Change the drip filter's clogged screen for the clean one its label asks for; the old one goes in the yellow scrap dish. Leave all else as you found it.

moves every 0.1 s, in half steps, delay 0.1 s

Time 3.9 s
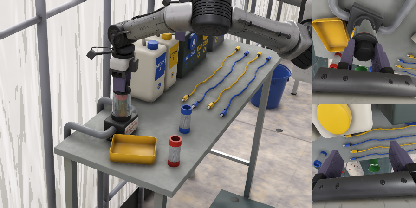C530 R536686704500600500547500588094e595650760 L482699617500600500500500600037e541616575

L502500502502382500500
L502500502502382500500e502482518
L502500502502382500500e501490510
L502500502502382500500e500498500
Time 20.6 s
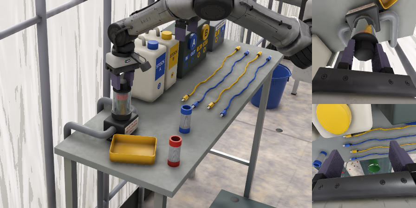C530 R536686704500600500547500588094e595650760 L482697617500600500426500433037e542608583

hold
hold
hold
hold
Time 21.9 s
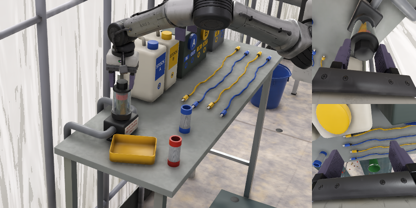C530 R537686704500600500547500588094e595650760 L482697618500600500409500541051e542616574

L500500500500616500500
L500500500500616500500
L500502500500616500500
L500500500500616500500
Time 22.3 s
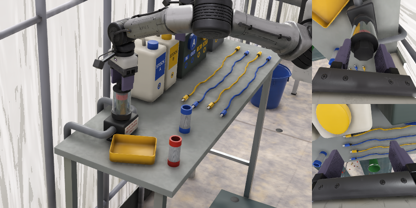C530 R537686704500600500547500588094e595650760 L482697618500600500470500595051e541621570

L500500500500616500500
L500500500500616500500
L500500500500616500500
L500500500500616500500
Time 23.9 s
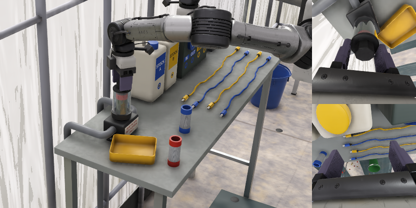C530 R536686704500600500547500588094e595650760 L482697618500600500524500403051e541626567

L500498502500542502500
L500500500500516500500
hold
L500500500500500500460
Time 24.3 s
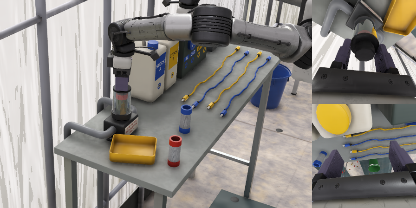C530 R537686704500600500547500588094e595650760 L482697618500600500497500400051e541625568

L500500500500500500460
L500500500500500500460
hold
L500500500500500500460
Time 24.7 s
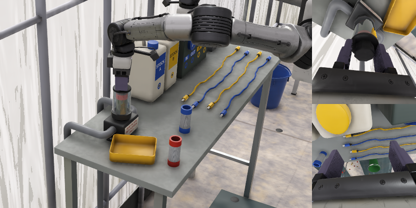C530 R536686704500600500547500588094e595650760 L482697617500600500497500400038e541625568

hold
hold
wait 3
L500498502500462500500
L500496502500422500500
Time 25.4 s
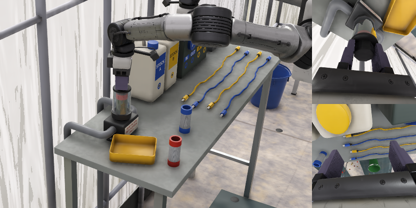C530 R537686704500600500547500588094e595650760 L482697617500600500506500400037e541624568

L500496502500398500500
L500494502500390500500
L500494502500384500500
L500492502500384500500
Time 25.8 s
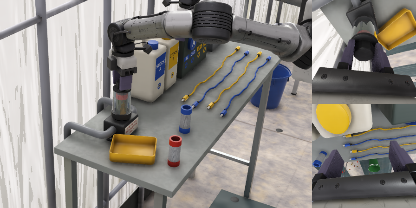C530 R537686704500600500547500588094e595650760 L482697617500600500567500425037e541621570

L500492502500384500500
L500492502500384500500e503472520
L500492502500384500500e503468524
L500492502500384500500e503470524
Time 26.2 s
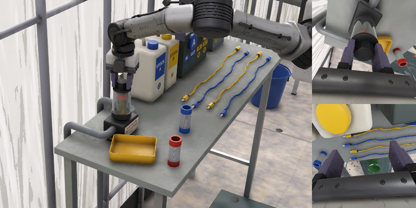C530 R537686704500600500547500588094e595650760 L482697617500600500600500499037e542616574

L500492502500382500500e503472524
L500492502500384500500e503472526
L500492502500384500500e502484514
L500492502500384500500e502496502
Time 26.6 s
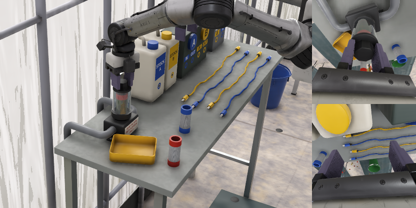C530 R537686704500600500547500588094e595650760 L482697617500600500568500573037e542612578

L500492502500384500500e502496502
L500492502500382500500e502498498
L500492502500382500500e500496500
L500492502500384500500e502496500
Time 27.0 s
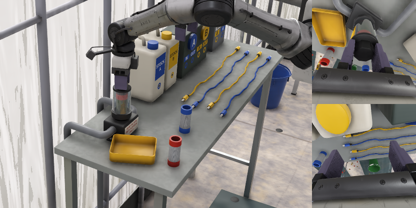C530 R537686704500600500547500588094e595650760 L482697617500600500491500600037e542612578

L500492502500384500500e502496502
L500492502500384500500e502494504
L500492502502382500500e502496500
L500492502502384500500e502494502
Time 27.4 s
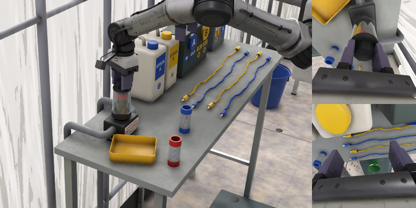C530 R537686704500600500547500588094e595650760 L482697617500600500414500552037e542612578

L500492502500392500500e502498498
L500492502500408500500
L500492502502442500500
hold
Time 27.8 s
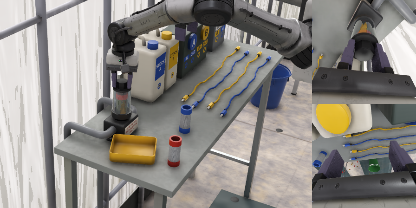C530 R537686704500600500547500588094e595650760 L482696618500600500400500493037e542610579

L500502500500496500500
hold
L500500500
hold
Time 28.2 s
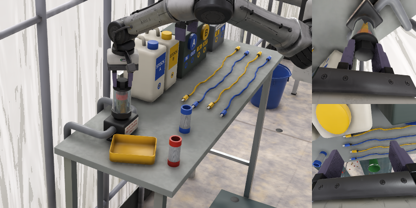C530 R537686704500600500547500588094e595650760 L482696618500600500401500489037e542610579

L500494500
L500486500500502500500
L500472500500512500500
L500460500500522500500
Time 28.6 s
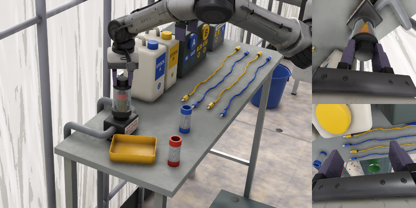C530 R537686704500600500547500588094e595650760 L482692618500600500400500495038e543609578

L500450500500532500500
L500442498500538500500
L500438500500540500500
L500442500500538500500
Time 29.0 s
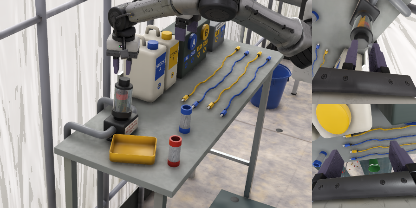C530 R537686704500600500547500588094e595650760 L482680618500600500402500521013e546607575

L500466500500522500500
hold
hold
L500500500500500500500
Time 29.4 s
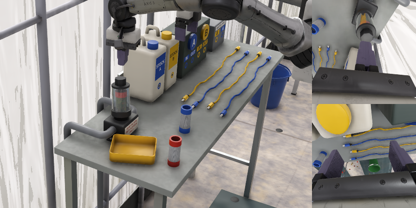C530 R537686704500600500547500588094e595650760 L482677618500600500404500527000e547606574

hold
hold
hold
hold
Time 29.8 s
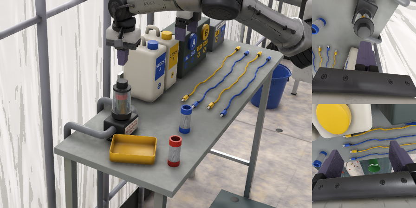C530 R537686704500600500547500588094e595650760 L482677618500600500404500527000e547606574

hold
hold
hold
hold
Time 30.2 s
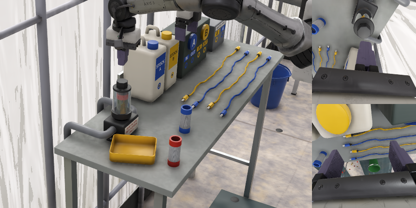C530 R537686704500600500547500588094e595650760 L482677618500600500404500527000e547606574

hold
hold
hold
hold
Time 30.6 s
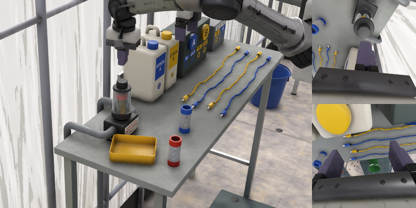C530 R537686704500600500547500588094e595650760 L482677618500600500404500527000e547606574

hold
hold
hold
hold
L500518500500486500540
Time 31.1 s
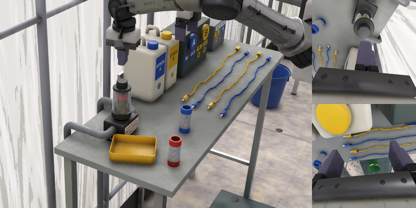C530 R537686704500600500547500588094e595650760 L482677618500600500404500527000e547606574

L500534500500472500540
L502544500500466498540
L500540500500470500540
L500526500500480500540
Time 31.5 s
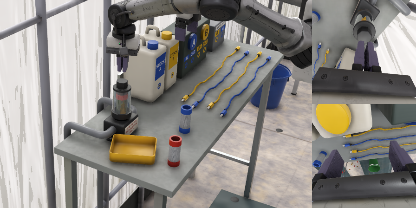C530 R537686704500600500547500588094e595650760 L482685617500600500400500505018e545607576

L500510500500492500540
L500502500500498500533
hold
hold
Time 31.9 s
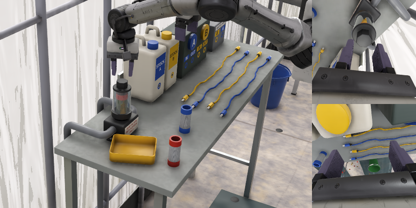C530 R537686704500600500547500588094e595650760 L482686617500600500400500503054e545608577

hold
hold
L500508500
L500522500
L500540500
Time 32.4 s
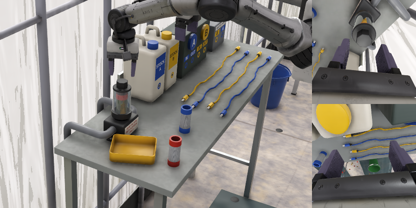C530 R536686704500600500547500588094e595650760 L482687618500600500400500503056e544608577

L500548500
L500540500
L498526500
L498512502
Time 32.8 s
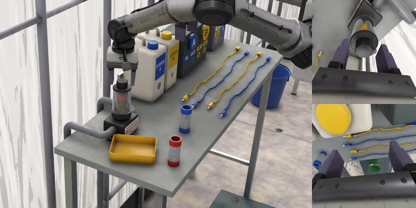C530 R537686704500600500547500588094e595650760 L482695618500600500400500503056e542612578

hold
hold
L500500498500500500460
L500500498500500500460
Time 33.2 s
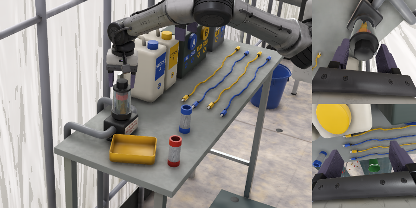C530 R537686704500600500547500588094e595650760 L482697618500600500400500503056e542612578

L500500500500500500460
hold
hold
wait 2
L500500500500500500460
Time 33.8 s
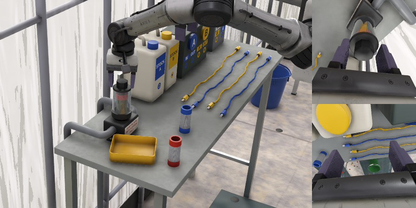C530 R537686704500600500547500588094e595650760 L482697618500600500400500503050e542612578

L500500500500500500460
L500500500500500500463
hold
hold
hold
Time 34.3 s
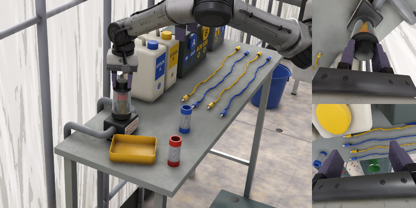C530 R537686704500600500547500588094e595650760 L482697618500600500400500503037e542612578

hold
L500498500500492500500
L498496500500480500500
L498496500500458500500
L500494500500440500500
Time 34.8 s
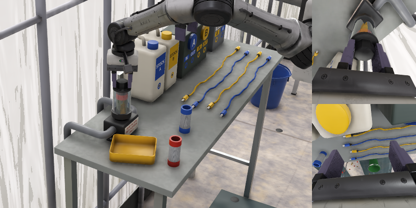C530 R537686704500600500547500588094e595650760 L482696618500600500401500485038e542611579

L500494500500452500500
L500494500500476500500
L500498498
hold
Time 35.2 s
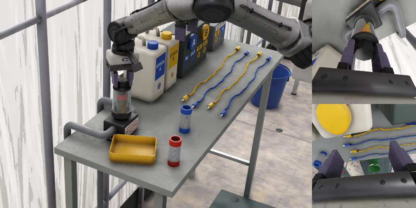C530 R537686704500600500547500588094e595650760 L482696618500600500405500469037e542610580

L500500500
L500494500
L500486500e503500492
L500482500e504502487
L500484500e502504488
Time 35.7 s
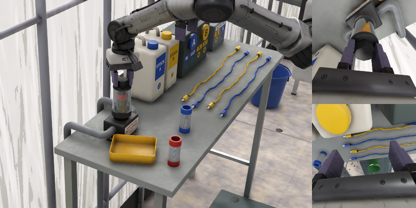C530 R537686704500600500547500588094e595651760 L482694618500600500405500469037e543610579

L500488500e501502492
hold
hold
hold
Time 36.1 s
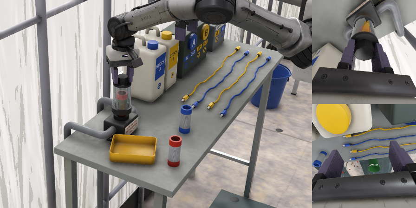C530 R537686704500600500547500588094e595650760 L482692618500600500405500469037e543610578

L500496500
L500488500500502500500
L500476500500514500500
L500466500500528500500
L500456500500538500500
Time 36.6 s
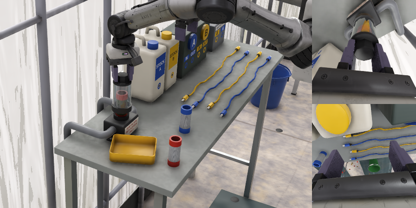C530 R537686704500600500547500588094e595650760 L482688618500600500402500478037e544609576

L500448500500540500500
L498444500500540500500
L500444500500540500500
L504448498500542500500
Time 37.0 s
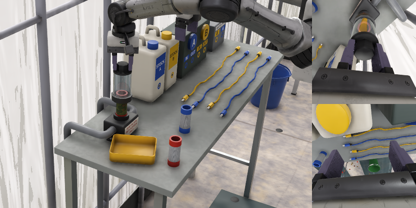C530 R537686704500600500547500588094e595650760 L482678618500600500400500504037e547607574

L509456495500542500500
L519466489500540500500
L528478486500540500500
L538494483500540500500
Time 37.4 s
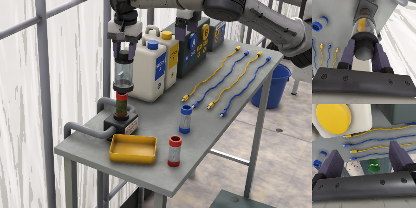C530 R536686704500600500547500588094e595650760 L484670616500600500406500533037e550606569

L546508484500540500500
L549522486498540500500
L549530490500540498500
L546536494500540498500
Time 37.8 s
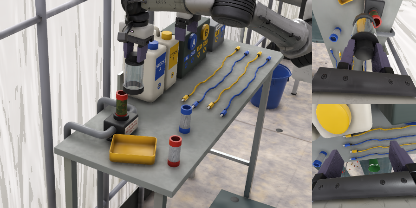C530 R537686704500600500547500588094e595650760 L495673613500600500422500562037e554608560

L542540499500542500500
L538542501500542500500
L535546504500540500500
L531548504500540500500
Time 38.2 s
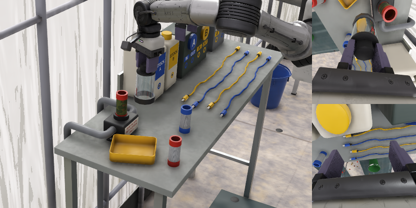C530 R537686704500600500547500588094e595650760 L503682613500600500443500582037e556613554

L527550507500540498500
L525552507500540498500
L521552507500540500500
L517554504500540500500
